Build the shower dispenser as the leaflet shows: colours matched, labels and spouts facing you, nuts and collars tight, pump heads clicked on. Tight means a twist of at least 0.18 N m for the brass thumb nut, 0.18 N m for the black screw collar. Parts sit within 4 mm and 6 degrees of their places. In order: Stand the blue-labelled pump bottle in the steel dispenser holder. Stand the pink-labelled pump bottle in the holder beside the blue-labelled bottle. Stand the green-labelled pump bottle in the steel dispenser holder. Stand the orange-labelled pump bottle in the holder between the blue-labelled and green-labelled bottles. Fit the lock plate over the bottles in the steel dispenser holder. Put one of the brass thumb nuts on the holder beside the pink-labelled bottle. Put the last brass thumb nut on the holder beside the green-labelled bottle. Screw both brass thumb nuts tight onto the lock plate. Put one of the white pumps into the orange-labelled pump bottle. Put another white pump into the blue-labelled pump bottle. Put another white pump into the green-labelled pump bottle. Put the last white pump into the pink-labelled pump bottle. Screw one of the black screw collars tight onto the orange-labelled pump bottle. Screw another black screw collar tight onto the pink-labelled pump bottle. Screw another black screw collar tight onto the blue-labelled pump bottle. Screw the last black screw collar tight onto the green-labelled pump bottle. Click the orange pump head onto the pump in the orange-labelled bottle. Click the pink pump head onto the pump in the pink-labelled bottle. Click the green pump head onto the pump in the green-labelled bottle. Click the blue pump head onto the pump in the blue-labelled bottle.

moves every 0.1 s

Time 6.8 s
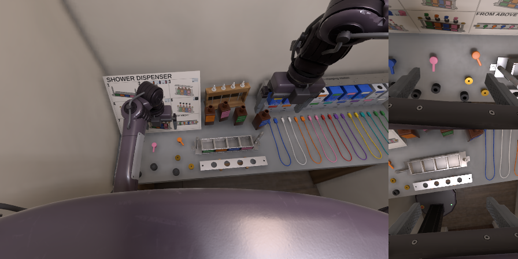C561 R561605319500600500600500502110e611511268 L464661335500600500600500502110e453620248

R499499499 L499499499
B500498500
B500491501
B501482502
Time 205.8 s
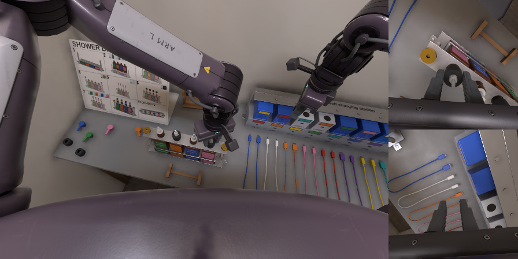C561 R581616323500600500553500585022e621530263 L514634306500600500403500477031e455518299

L499501498500553500500e511490493
L499501498500553499500e505498498
L499502498500552499500e501502501
L499502498500552499500e500504502
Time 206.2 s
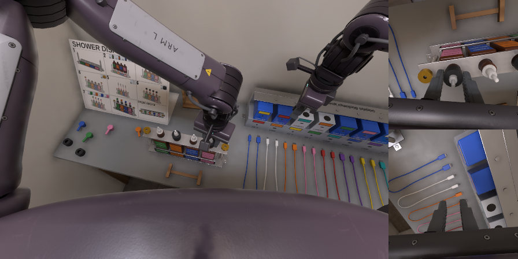C561 R581616323500600500553500585022e621530264 L514634306500600500416500554031e457515297

L499502498500553499500e500502501
L500502498500553499500e501503501
L500502498500552500500e501504502
L499502498499552500500e502502501
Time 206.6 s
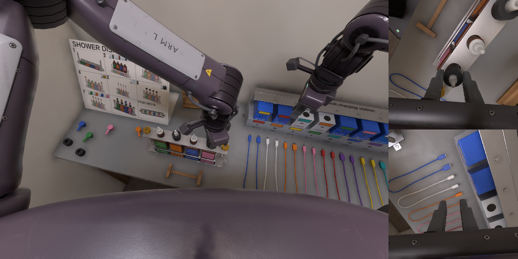C561 R581616323500600500553500585022e621530264 L514635306500600501480499598031e457515297

L499502498499553500500e501502501
L499502498500553500500e500504502
L499502498500552500500e502502500
L499502498499552500500e502503501
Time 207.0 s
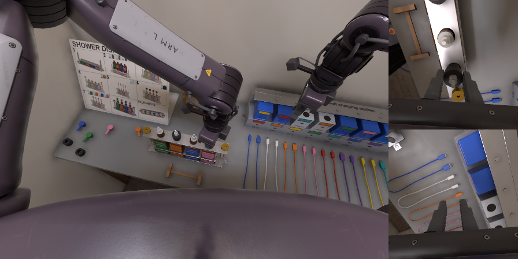C561 R581616323500600500553500585022e621530264 L514634306500600501557499582031e457515297

L499502498499552500500e500504502
L499502498500552500500e501502501
L499502498500553500500
L499502498499549500500
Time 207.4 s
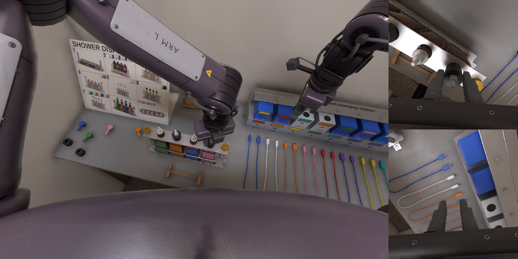C561 R581616323500600500553500585022e622530264 L514635306500600500598500517031e458514296

L499502498500530500500
L499502498500510500500
hold
hold
L499500499
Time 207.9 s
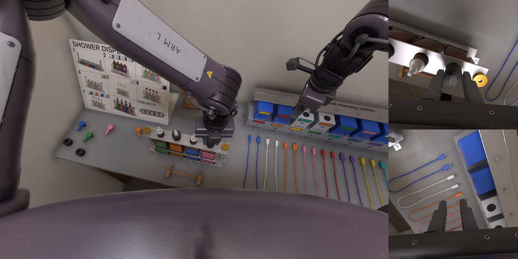C561 R581616323500600500553500585022e621530264 L514635306500600500600500500031e460512295

hold
hold
hold
L499499499
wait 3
L499499499500500500510
L499499499500500500507
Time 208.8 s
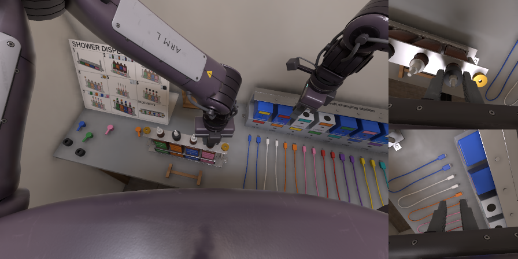C561 R581616323500600500553500585022e621530263 L514635306500600500600500500031e460512295

hold
hold
L499500498500495500500
L499501498500476500500
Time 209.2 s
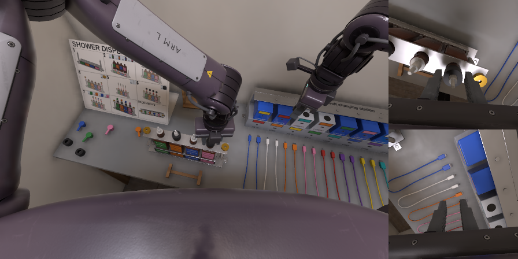C561 R581616323500600500553500585022e621530264 L514635306500600500600500509038e459512295

L499502498500457500500
L499501498500449500500
L499500499501448500500
L499500499500448500500
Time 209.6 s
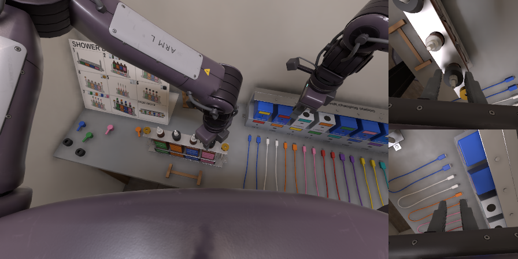C561 R581616323500600500553500585022e621530263 L514635306500600500565500576038e455519299

L499499499500448500500
L499499499500448500500
L500500498500448500500
L499500499500448500500
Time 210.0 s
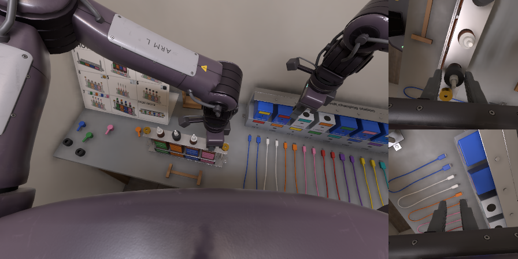C561 R581616323500600500553500585022e621530263 L514635306500600500490500600038e450527303

L499499499500448500500e495514504
L499499499500448500500
L499499499500448501500
L499500499500448501500
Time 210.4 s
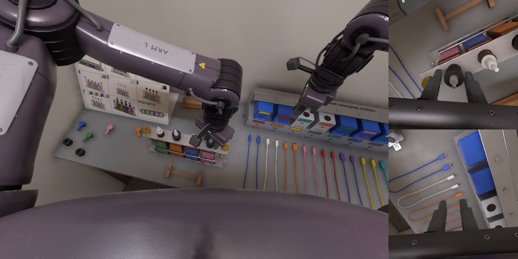C561 R581616323500600500553500585022e621530263 L514635306500600500422500562038e447533304

L499500499500448500500
L499499499501448500500e499506501
L499499499501448500500e502500500
L500499498500448500500e501498500
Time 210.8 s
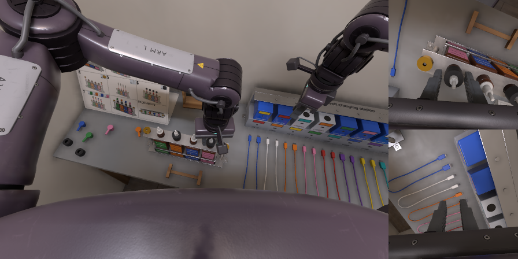C561 R581616323500600500553500585022e621530263 L514635306500600500401500486038e446537305

L499500498499448500500e501501500
L499500499500448500500e502502500
L499499499500448500500e501502500
L499499499500448500500e502502500
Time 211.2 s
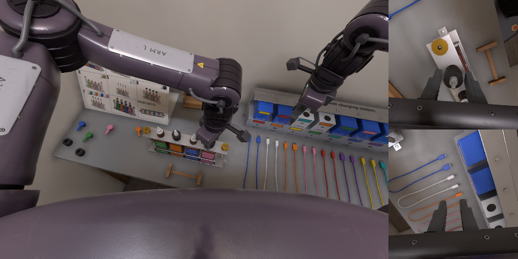C561 R581616323500600500553500585022e621530263 L514635306500600500441500419038e446537305

L499499499500448500500e502500500
L499500499500448500500e502500500
L499500498500448500500e501500500
L499499498500448500500e501501500
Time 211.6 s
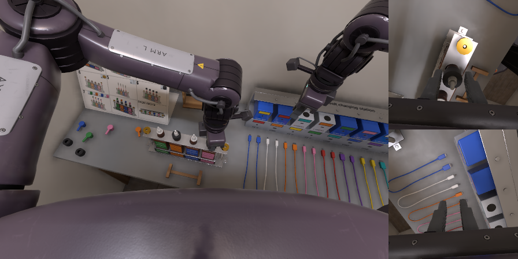C561 R581616323500600500553500585022e621530263 L514635306500600500517500402038e446537305

L499499499500453500500e501499500
L499500499500472500500
hold
hold
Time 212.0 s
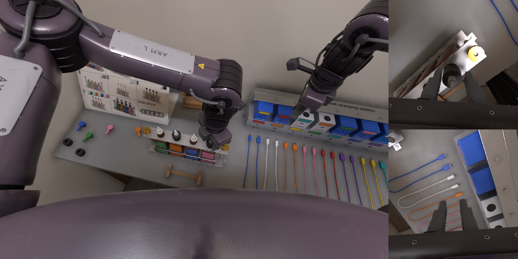C561 R581616323500600500553500585022e621530263 L514635306500600500550500414038e446537305

L499499499500500500492
hold
hold
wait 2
L499499499500500500492
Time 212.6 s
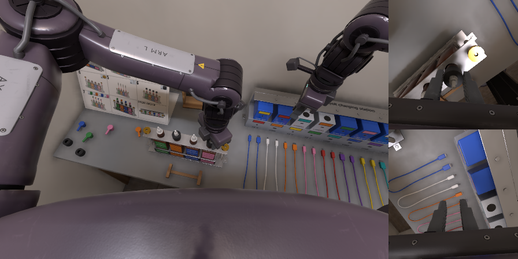C561 R581616323500600500553500585022e621530263 L514635306500600500550500413032e446537305

hold
L499499499500500500492
hold
L499499499500514499500
L499500499500536499500e503488498
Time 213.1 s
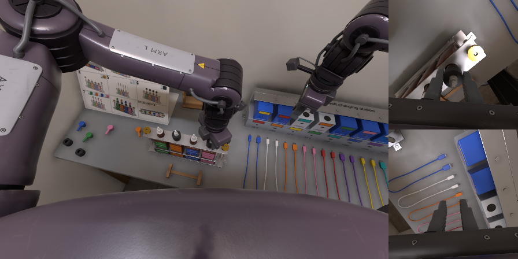C561 R581616323500600500553500585022e621530263 L514635306500600500542500409031e446537305

L499500498500549500500
L499499498500552500500
L499500498500552500500e507485496
L499500499500552499500
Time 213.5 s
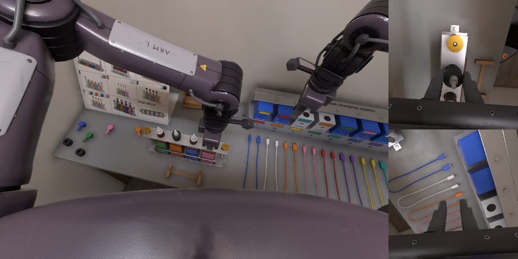C561 R581616323500600500553500585022e621530263 L514636306500600500467500406031e449530303

L499500499500552499500e509483494
L499500499500552500500
L500500498500552500500
L500500498500552499500
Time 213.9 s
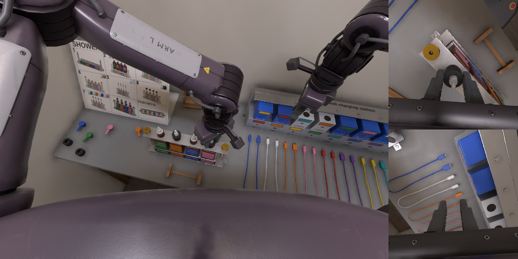C561 R581616323500600500553500585022e622530263 L514635306499600500409499458031e453522301

L499500499500552499500e510484492
L499500499500552499500
L500500498500552499500e505495497
L500500498500552499500
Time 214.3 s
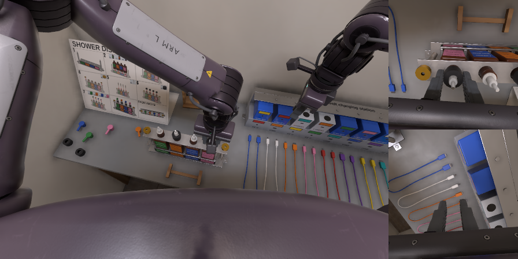C561 R581616323500600500553500585022e621530264 L514636306499600500407499537031e457517298

L500500499500552499500e500500500
L500500499499551499500e496505503
L500500499499551499500e498502502
L499500498500552499500e500501501
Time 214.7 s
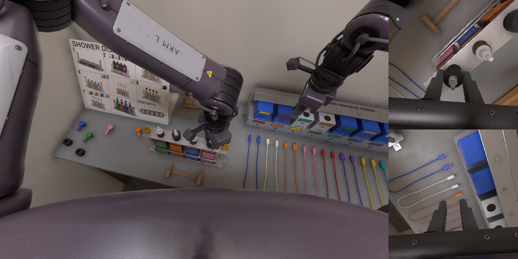C561 R581616323500600500553500585022e621530263 L514636306500600500461500592031e458516297

L499500498500553499500e498503502
L499499498499552499500e500502500
L499500498499552500500e501501500
L499500498500552500500e499504502
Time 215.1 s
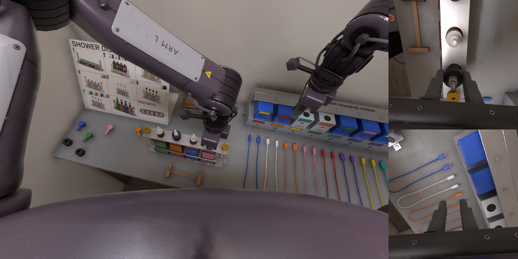C561 R581616323500600500553500585022e621530263 L514636306500600501539499592031e457516297

L499500498500552500500e501502501
L499500498499552500500e502501500
L499500498499552500500
L499500498500552500500
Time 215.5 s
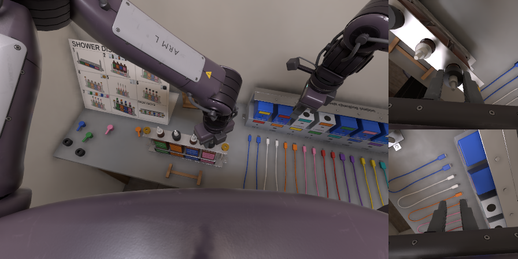C561 R581616323500600500553500585022e622530263 L514636306500600500593500536031e458515297

L499500498500538500500
L499499499500517500500
hold
hold
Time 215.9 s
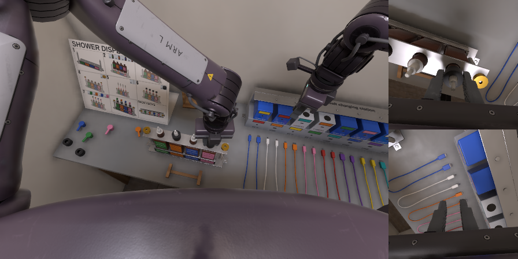C561 R581616323500600500553500585022e621530263 L514636306500600500600500501031e461513295

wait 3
L498499499
hold
hold
L499499498500500500510
L499499498500500500507
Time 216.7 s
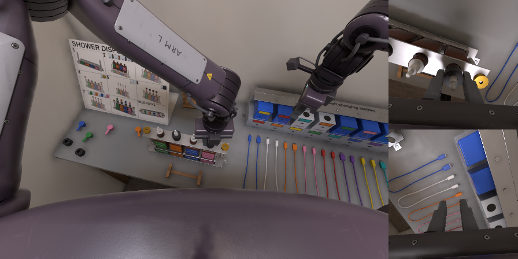C561 R581616323500600500553500585022e621530263 L514636306500600500600500501031e460512295

hold
hold
hold
L499499500500486500500
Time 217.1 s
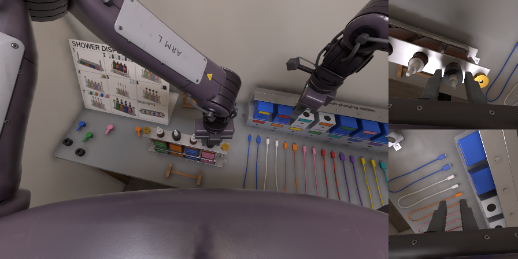C561 R581616323500600500553500585022e621530263 L514636306500600500600500501038e460512295

L499500500500465500500
L499500499500453500500
L499499499500450500500
L499499499500449500500
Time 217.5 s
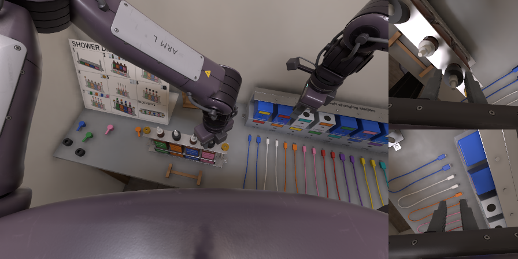C561 R581616323500600500553500585022e621530263 L514636306500600500579500561038e456518299

L499499499500449500500
L499499499500449500500
L499500499501449500500
L499500499500450500500
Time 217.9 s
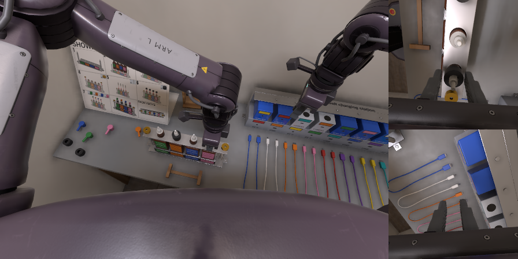C561 R581616323500600500553500585022e621530263 L514636306500600500512500599038e451525302

L499499499500450500500
L499499499500449500500
L499500499500449500500
L500500499500450500500e498513503
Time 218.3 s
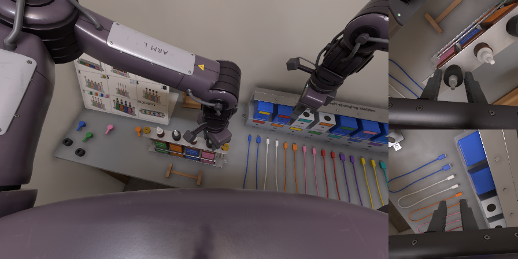C561 R581616323500600500553500585022e621530263 L514636306501600500439500579038e447533304

L499499499500449500500
L499499499500449501500
L499500498500450501500e501508501
L499500499500463500500e503497499
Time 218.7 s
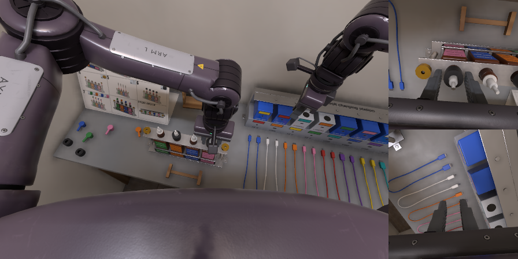C561 R581616323500600500553500585022e621530263 L514636306500600500401500513038e446538305

L499499499500484500500
hold
hold
L499499499500500500492
hold
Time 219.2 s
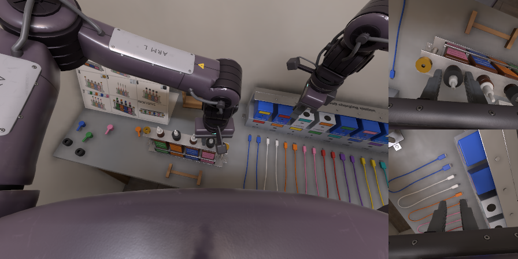C561 R581616323500600500553500585022e621530263 L514636306500600500400500498038e446536305

hold
hold
L499500499501500499492
hold
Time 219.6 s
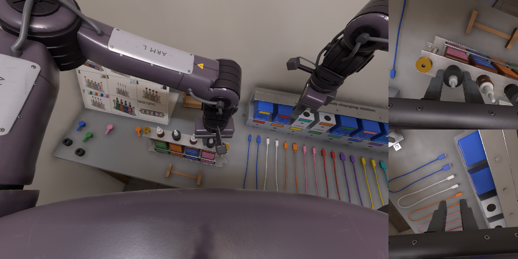C561 R581616323500600500553500585022e621530263 L514636306500600500400500498031e446536305

L499500499500500500500
L499500499500515500500
L499500498500537500500
L499500498500549500500
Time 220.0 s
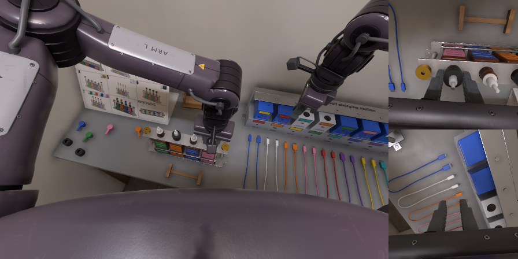C561 R581616323500600500553500585022e621530263 L514636306500600500406500534031e447534305

L499500498500552500500
L499500498500553500500e508484496
L499500498500553499500
L499500499500553499500
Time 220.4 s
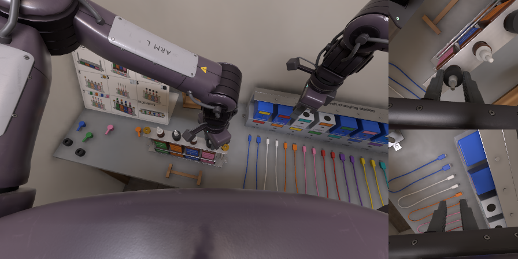C561 R581616323500600500553500585022e621530263 L514636306500600501461500592031e450528303

L499500499500553500500
L499500498500553500500e513482492
L499500498500553500500
L499500498500545500500
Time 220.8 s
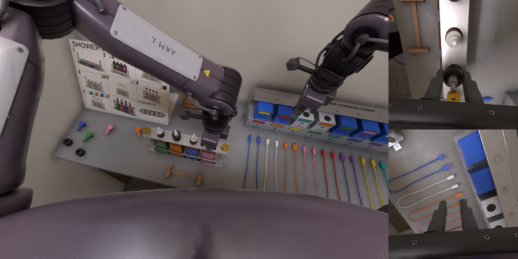C561 R581616323500600500553500585022e621530263 L514636306500600501539499592031e455520299

L499500498499533500500
L499500499499526500500
L499500498500523500500
L499500498500523500500e500504502
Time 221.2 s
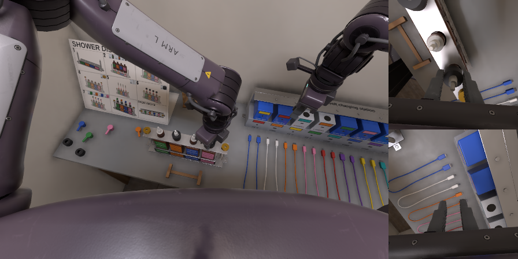C561 R581616323500600500553500585022e621530263 L514636306500600501571499570031e457516297

L499500498500524500500
L499500498500525500500
L499500499500525500500
L499500499500518500500
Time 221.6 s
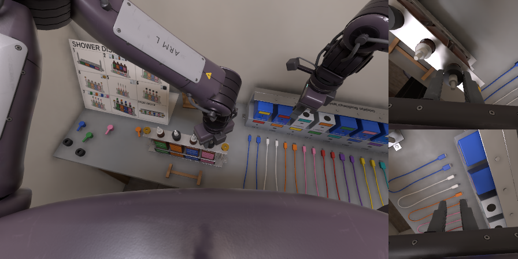C561 R581616323500600500553500585022e621530263 L514636306500600500591500541031e458516297

L499500499500508500500
hold
hold
L499500499500511500500
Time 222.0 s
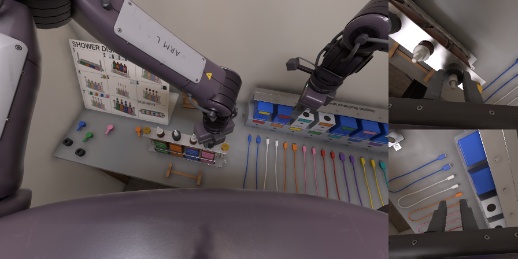C561 R581616323500600500553500585022e621530264 L514636306500600500593500536031e459515297

L499500499500521500500
L499500499500516500500
L499500499500507500500
hold
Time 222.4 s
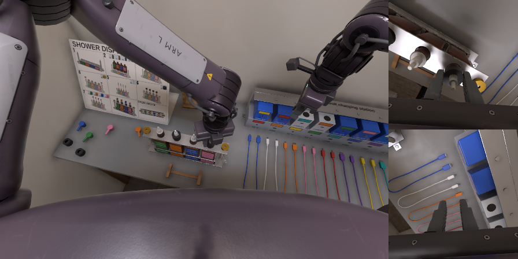C561 R581616323500600500553500585022e621530264 L514636306500600500598500520031e460514296

hold
L499500499500502500519
hold
hold
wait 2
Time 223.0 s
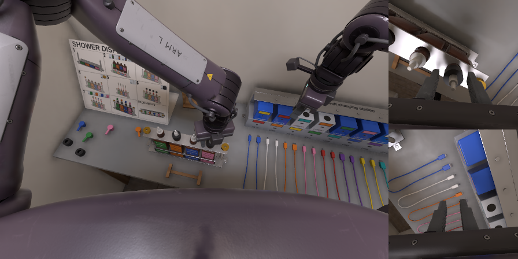C561 R581616323500600500553500585022e621530264 L514637306500600500598500519050e460514296

hold
L499493499
L498481499
L491472500500494500500
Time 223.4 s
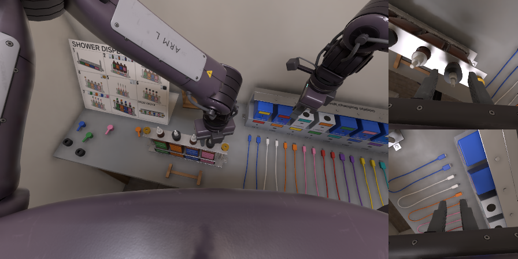C561 R581616323500600500553500585022e621530263 L514633306500600500598500518050e459511294

L478468504500485500500
L464473507500478500500
L453487508500476500500
L448497509500475500500
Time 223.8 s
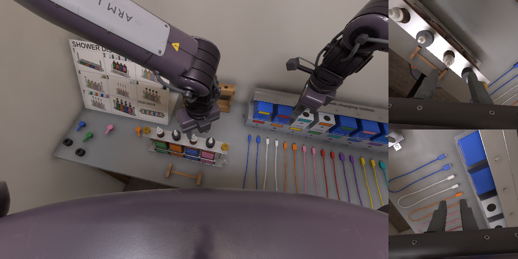C561 R581616323500600500553500585022e621530264 L499622309500600500589500546050e442505293

L447499509500475500500
L447499507500475500500e452506495
L447499506500475500500e445517495
L447500505500476500500e441526492
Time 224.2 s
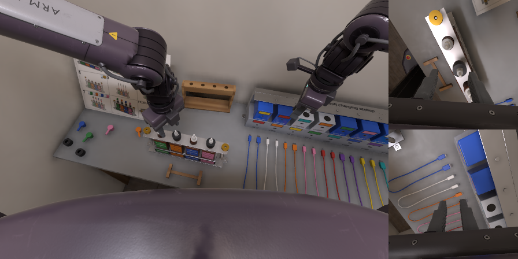C561 R581616323500600500553500585022e622530263 L476622313501600500564499577050e419508290

L447502504500476501500e443533489
L447506504500476501500e449533485
L449513503500475501500e455532482
L450518501500475501500e463530480
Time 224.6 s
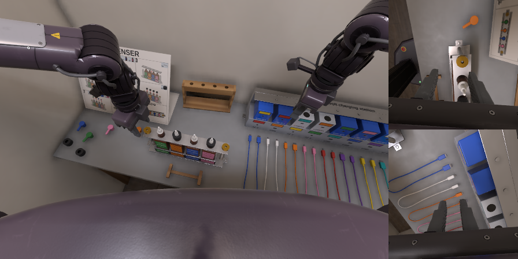C561 R582616323500600500553500585022e622530263 L453625315500600500531500595050e395522283

L451521499500475500500e467529477
L452522499500476500500e470526475
L452522499501476501500e475525475
L452522498501475501500e478524474
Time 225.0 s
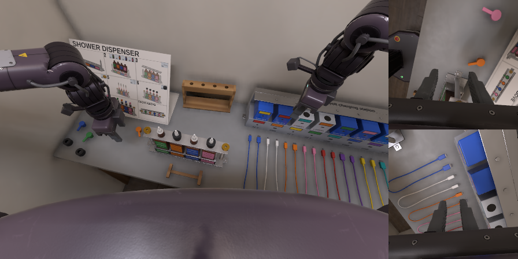C561 R582616323500600500553500585022e622530263 L432635315500600500493500600050e381535271

L452521497500475500500e481525473
L452521496500476500500e485522474
L452522495500476501500e488517476
L453522494501475501500e490516477
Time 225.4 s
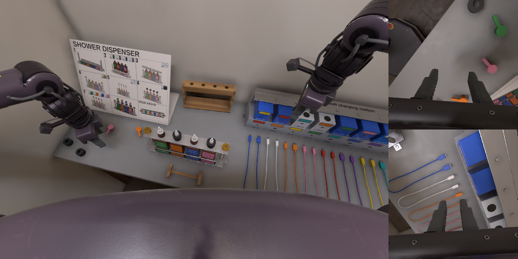C561 R582616323500600500553500585022e622530263 L410646313500600499456501590050e374544258

L454521494501475500500
L453521493500476500500
L454521493500477500500
L462518494500480500500
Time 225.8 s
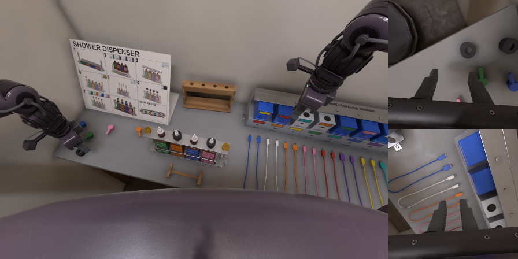C561 R582616323500600500553500585022e622530264 L389656311500600500426501567050e371549249

L472512496501485501500
L484506497501491501500
L494502498
hold
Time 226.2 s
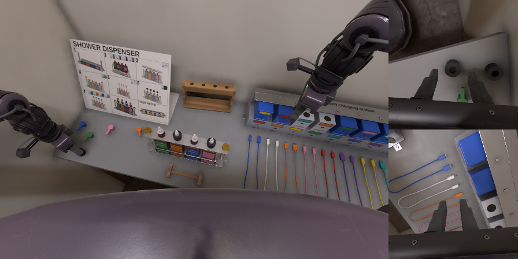C561 R582616323500600500553500585022e622530264 L380660309500600500416500555050e371550247

L501499499500500500500
hold
L501504499
L501514499500499500500
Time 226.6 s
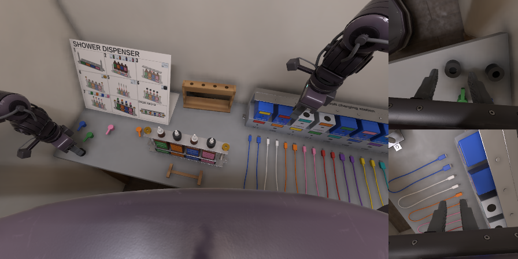C561 R582616323500600500553500585022e622530264 L380661309500600500416500554050e370550248

L501519499
L501517499500499500500
L501511499
hold
